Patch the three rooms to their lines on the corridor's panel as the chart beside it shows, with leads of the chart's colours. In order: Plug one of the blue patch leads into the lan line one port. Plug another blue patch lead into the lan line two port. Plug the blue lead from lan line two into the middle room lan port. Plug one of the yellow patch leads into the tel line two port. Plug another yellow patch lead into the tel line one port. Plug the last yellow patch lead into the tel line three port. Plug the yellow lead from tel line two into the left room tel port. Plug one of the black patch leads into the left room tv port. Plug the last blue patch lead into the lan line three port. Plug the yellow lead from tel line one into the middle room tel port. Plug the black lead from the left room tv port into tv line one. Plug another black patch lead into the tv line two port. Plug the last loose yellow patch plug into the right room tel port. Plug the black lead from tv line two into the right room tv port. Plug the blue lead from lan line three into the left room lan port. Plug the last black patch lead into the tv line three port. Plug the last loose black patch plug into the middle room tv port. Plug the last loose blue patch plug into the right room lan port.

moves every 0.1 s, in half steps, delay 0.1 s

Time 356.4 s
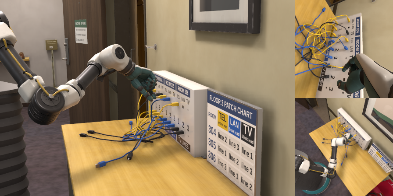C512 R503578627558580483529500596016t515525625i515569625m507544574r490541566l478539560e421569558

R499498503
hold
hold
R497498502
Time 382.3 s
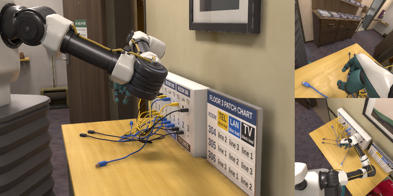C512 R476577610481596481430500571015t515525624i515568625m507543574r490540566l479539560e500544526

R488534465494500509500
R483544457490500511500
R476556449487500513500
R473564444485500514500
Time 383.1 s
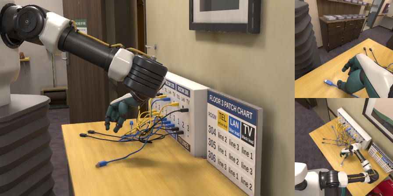C512 R468599591466588467430500572015t515525624i515568625m507543574r490540566l479539560e499541514

R482566464490500506500
R486558473493500504500
R492546486
R496534493
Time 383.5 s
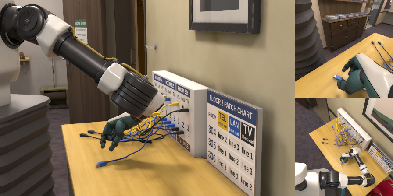C512 R465613583461584462430501572015t515525624i515568625m507543574r490540566l479539560e492552510

R497518499500498500500
hold
hold
hold
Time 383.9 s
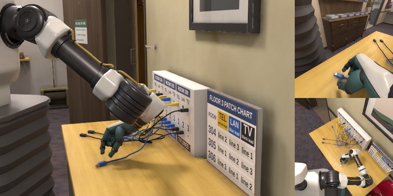C512 R464616583461584461430500571015t515525624i515568625m507543574r490540566l479539560e488557510

hold
hold
R502498503
hold
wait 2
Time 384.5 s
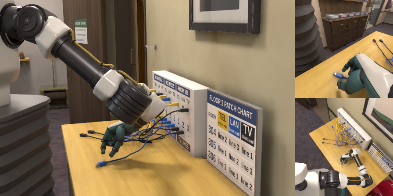C512 R465616583461584461430500571015t515525624i515568625m507543574r490540566l479539560e488557511

R491510505494502506500
R485522509490504511500
R482528509488504515500
R485530507487502513500
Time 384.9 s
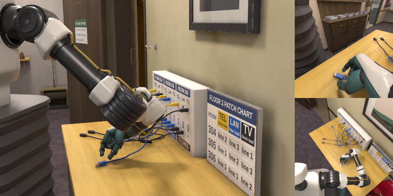C512 R463619584456580459431500572015t515525624i515568625m507543574r490540566l479539560e485562513

R491528505
R495524503497500502500
R497518499
R497510499
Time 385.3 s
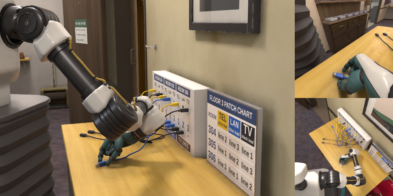C512 R461625585452575455431500573015t515525624i515568625m507543574r490540566l479539560e478570517

R498504501
Rt499503499i500497499
Rt500509498i501491498m500500498r500500497l500500498
Rt500516496i502486496m500500497
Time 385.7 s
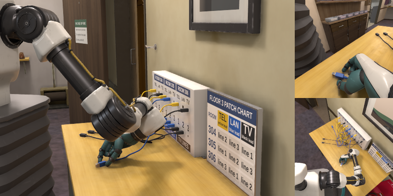C512 R461626585452575455431500573014t517526624i516567625m507543574r490540566l479539560e477571518

Rt500518495i502483495m500500497r500500497l501500497
Rt500519493i502483493m500500497r500500497l501501497
Rt500519493i502483493m500500497r500500497
R498494501t500520493i503481493m500500497r500500497l500500498
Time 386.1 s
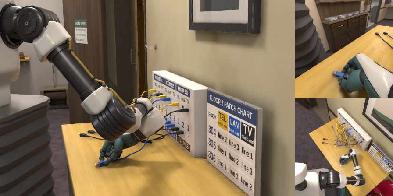C512 R461626585452575455431500573000t517535622i516558623m507543570r490540562l479540556e477571518

R498486501m500500497r500500497l500500498
R498474501t501518494i503482494m500500497l500500498
R499462503t500509497i502489496m500500497r500501497l500501498
R500458507t500505498i501493497m500500497l500501498
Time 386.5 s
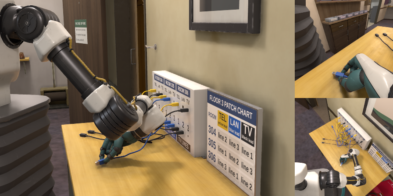C512 R461622585453576455431500573000t516536623i516558624m507543565r490540558l479540553e480568517

R502460511t500506498m500501498
R500470512r499501499l500501499
R500484507t500509498i501491498m499501499l500501499
hold
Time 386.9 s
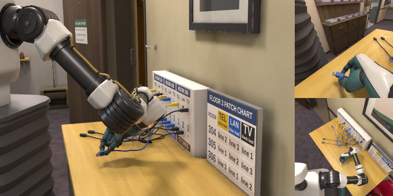C512 R462616586453576455431500573002t516534623i516558624m507544563r490541557l478541551e483566517

Rr500502499
hold
R499496503t501512496i502487495
R500488512t502514495i503485494
R502478522503500498500t502515495
